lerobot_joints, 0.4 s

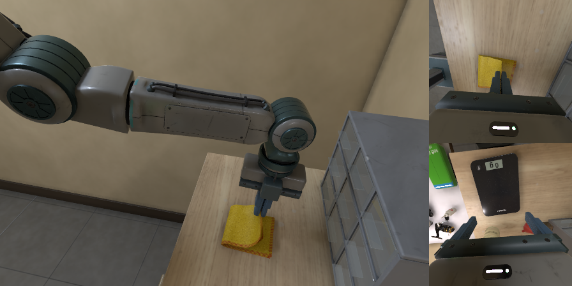R joints 47 -22 50 -15 -99 14, 713 10 188, 0 0 -100, 0 100 0, 110. L joints 43 15 39 10 -87 -101, 689 421 52, -8 0 -100, 100 0 -8, 2. Torso joints 945. Camera 652 31 500, -13 79 -60, 98 19 4
{"right_j1.pos": 47.1, "right_j2.pos": -22.3, "right_j3.pos": 50.2, "right_j4.pos": -15.2, "right_j5.pos": -99.1, "right_j6.pos": 14.2, "right_grip.pos": 100, "left_j1.pos": 42.6, "left_j2.pos": 14.9, "left_j3.pos": 39.3, "left_j4.pos": 10.2, "left_j5.pos": -87.2, "left_j6.pos": -101.3, "left_grip.pos": 2, "t1.pos": 945.0}

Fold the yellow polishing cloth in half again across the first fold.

{"right_j1.pos": 47.1, "right_j2.pos": -22.3, "right_j3.pos": 50.4, "right_j4.pos": -15.3, "right_j5.pos": -99.2, "right_j6.pos": 14.2, "right_grip.pos": 100, "left_j1.pos": 50.8, "left_j2.pos": 13.8, "left_j3.pos": 20.8, "left_j4.pos": 7.9, "left_j5.pos": -77.4, "left_j6.pos": -102.9, "left_grip.pos": 0, "t1.pos": 945.0}
